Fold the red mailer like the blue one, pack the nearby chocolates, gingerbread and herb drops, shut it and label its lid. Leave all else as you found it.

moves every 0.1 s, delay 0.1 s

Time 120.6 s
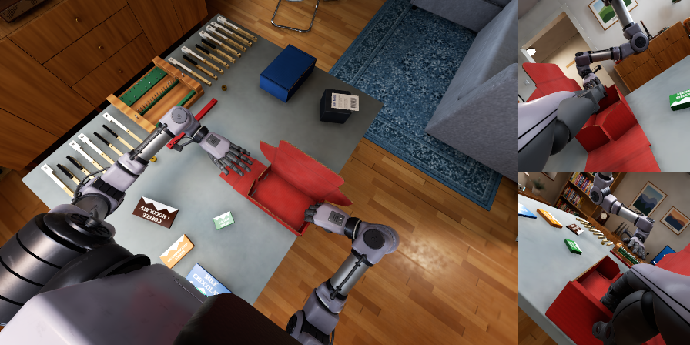C572 R547676264476596513415472544003t515538623i521557625m505555625r489554622l470554610e533652188 L465671317535591478421541545030t555396574i530357597m505347602r480355597l456377585e386625276

Rt504530485m500490496r500496498l500496499
hold
Ll500499499
hold
L495503504501499500500l500498498
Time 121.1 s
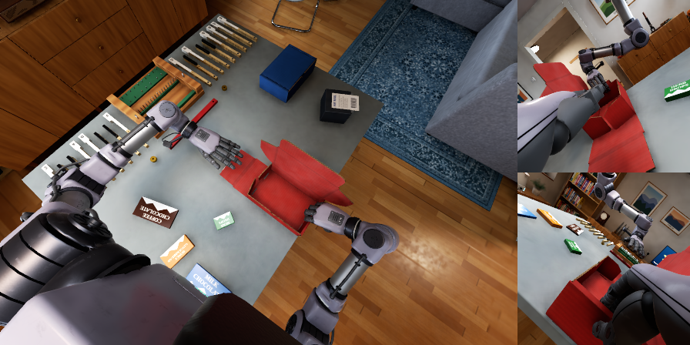C572 R547676264476596513415472544003t515539623i521558625m505556625r489555621l470554610e533652189 L463671318535591480420541545030t555396574i530357597m505347602r480355597l456378586e384623277

L476510519502496503500l500498498
R501506498 L457517533503493506500
R501506498500501501500 L452517535503492507500
R502506497501501502500 L458515528503492507500
R504506496502500504500 L472511517503493506500
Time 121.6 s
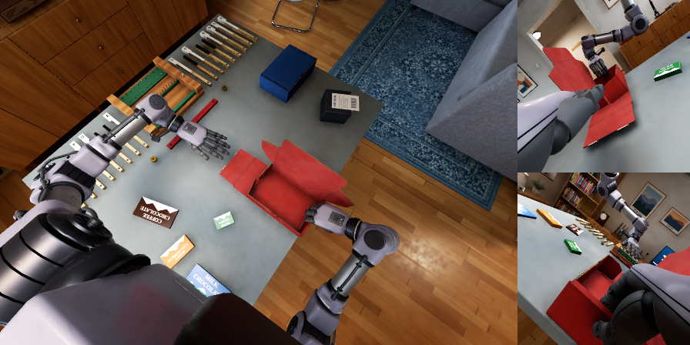C572 R547676264475596514415471544003t515539623i521558625m505556625r489554621l471554610e534652187 L445678331529595487413532537030t555396574i530357597m505347602r480355597l456377585e380616280

R505506496503500506500 L484511508503494506500
R504506496503501506500m500489495 L495522501503495506500
R503506496503501505500 L500534498502496505500
L502539497501497504500
L506535496501498503500
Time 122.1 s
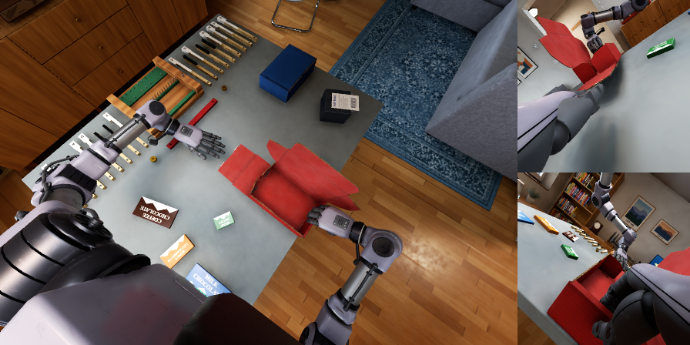C572 R549676263467592519418462542003t515539623i521558625m505556625r489554621l471553610e541652181 L441691333522597492408523530030t555396574i530357597m505347602r480355597l456377585e383622277

L515523490
R499506500499501500500 L523512484
R498509501498501498500 L523505484
R496512502496501496500 L515502488
R495515503495500494500 L507498494
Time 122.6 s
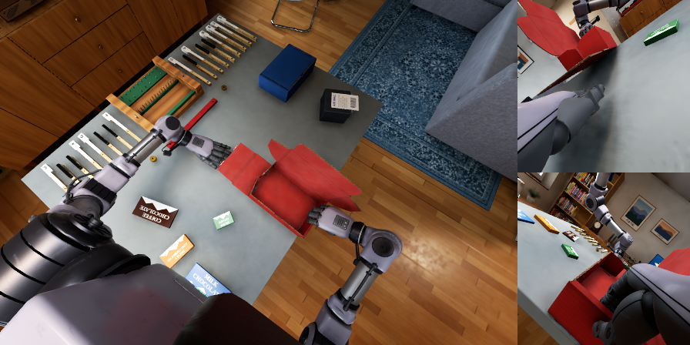C572 R549677263470594518417465543003t516539623i521558625m505556625r489554621l471553610e539652183 L450698327520598493407521530030t555396574i530357597m505347602r480355597l456377585e388630271

R495518502494500494500 L503493497500501499500
R496518501495501496500 L504481494499503496500
L505471490497504493500
L504470490497506492500m500499499
R497516499498501500500 L506474492497507493500
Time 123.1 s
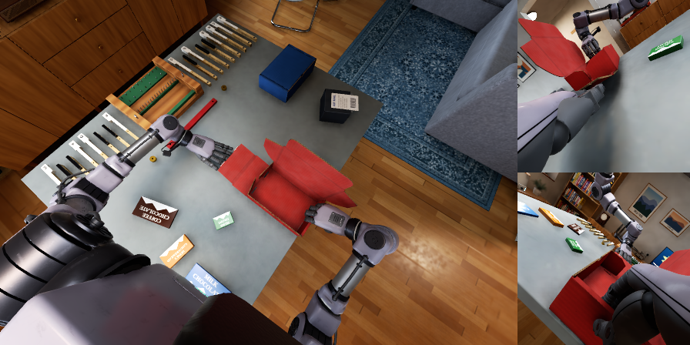C572 R548678264475596514415472543002t517542621i522560626m505557626r488556622l470555610e534652187 L453688324527596490411529534029t555396574i530357597m505347603r480355597l456377585e383625272

L514474492498508495500
L522473491498509496500
L527475490498509497500
L528480488498509497500m500497497
L528485487498508497500m500497496
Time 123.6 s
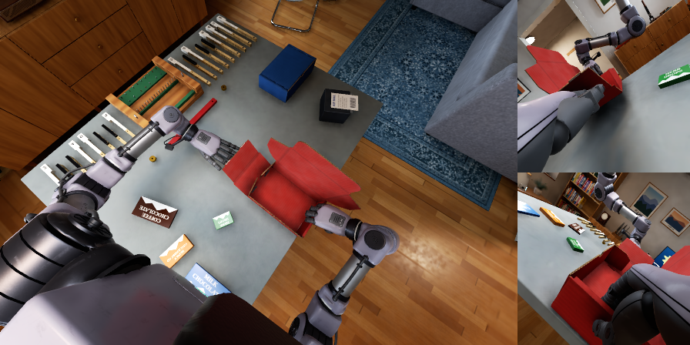C572 R548678264476596514414472543002t517541622i522559626m505557626r489555621l471553610e534652187 L465676318532593482419536546029t555396574i530357597m505348604r480355597l456377585e388628275

L526489488498507497500m500497496
L524493487498506498500
R495514500 L523496487499504499500m500497497
R496512500 L521498486499503499500
R497510499 L518499488499502499500
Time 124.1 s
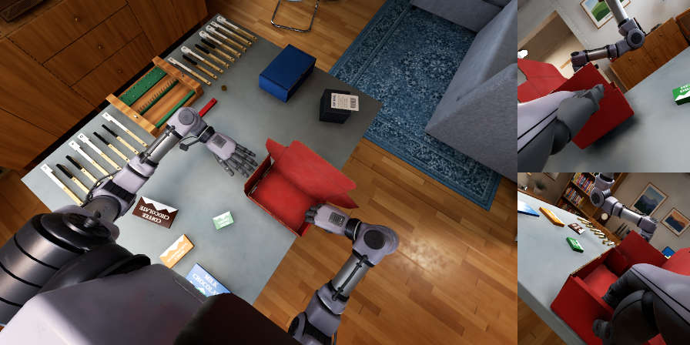C572 R548678264476596514414472544002t517541622i522559626m505557626r488555621l471554610e534652187 L479673312533592477425540553030t555396574i530357597m505345600r480355597l456377585e400637272

L510500492m500499499
L503500497
Lm500501500
hold
hold
